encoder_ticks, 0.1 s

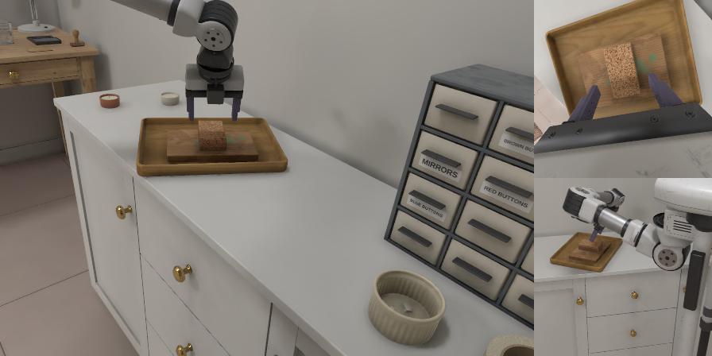R joints -6 107 105 100 102 77 77, 727 -335 104, 45 4 -89, 11 -99 2, 82. Torso joints 618. Camera -108 -373 427, 86 -10 -49, -6 -99 9
1977,3271,3238,3186,3210,2921,2924,82,618

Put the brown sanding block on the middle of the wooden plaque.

1973,3295,3214,3201,3182,2942,2922,82,618
